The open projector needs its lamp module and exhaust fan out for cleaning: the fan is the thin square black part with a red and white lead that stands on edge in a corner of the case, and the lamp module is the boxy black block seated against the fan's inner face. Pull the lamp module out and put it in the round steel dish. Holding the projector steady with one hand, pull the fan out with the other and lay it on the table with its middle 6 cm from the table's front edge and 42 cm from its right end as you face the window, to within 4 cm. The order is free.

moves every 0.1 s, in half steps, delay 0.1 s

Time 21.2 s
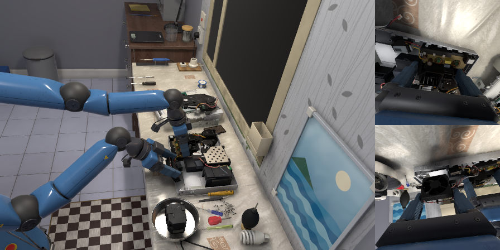C538 R510686425580557517479500598071e409682367 L518698465525597505479500598094e425638447

R476496497505500466500 L498448502
R476496497507500466500 L494440508
R476500497507500464500 L479446521
R476504497507500464500 L467460537
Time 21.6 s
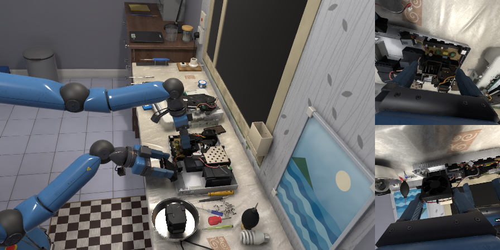C538 R505685424592533520479500598071e398692362 L517686466526597506479500598094e425638447

R478508499507500466500 L460472547
R480512497507502466500 L458474550
R482522495507502466500 L456476550
R484532497507500468500 L456478546
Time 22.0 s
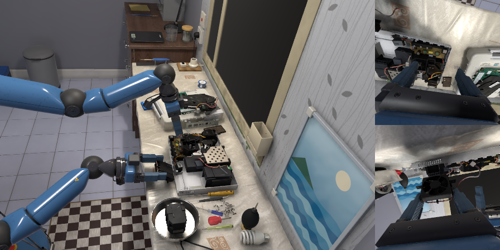C538 R501687424598507520480500598071e390698356 L508679476526596506479500598094e421648452

R488538500505498474500 L465482539
R492540500503498484500 L475486529
R496536500502500492500 L487492516
R498526500
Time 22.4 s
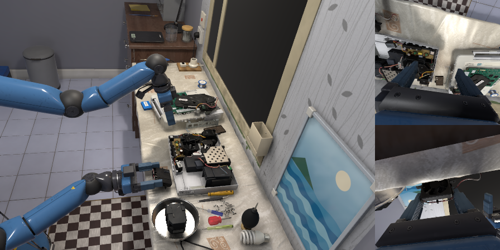C538 R498696424597491521479501598071e386700353 L502676484526597506479500598094e417652457

R500520500500500500500
R500520498
R500520498
R500520498
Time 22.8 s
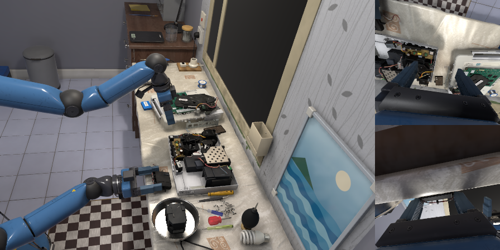C538 R498701424597490521479500598072e386700354 L501676484525597506479500598094e417652458

R500512500
L500500500
hold
hold
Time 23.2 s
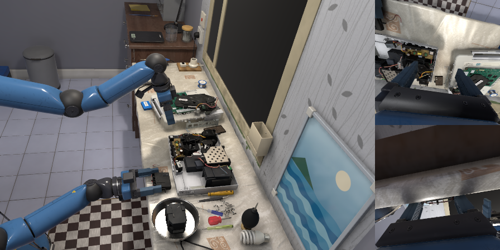C538 R498702424597489521479500598071e386700354 L501676484525597506479500598094e417652458

R500504500500500502517
hold
R502502500
hold
